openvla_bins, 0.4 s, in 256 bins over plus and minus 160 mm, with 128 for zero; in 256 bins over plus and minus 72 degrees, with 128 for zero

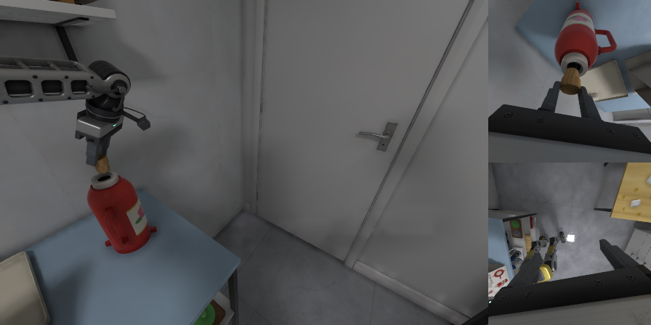R 466 -17 97, 0 86 52, 96 15 -24, 110. L -388 -16 486, -47 78 42, 9 51 -85, 35. Base. Head 16 31. Camera 565, 0 -86 -52

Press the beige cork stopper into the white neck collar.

128 128 128 128 128 128 255 127 130 128 128 128 128 0 128 128 128 128 128
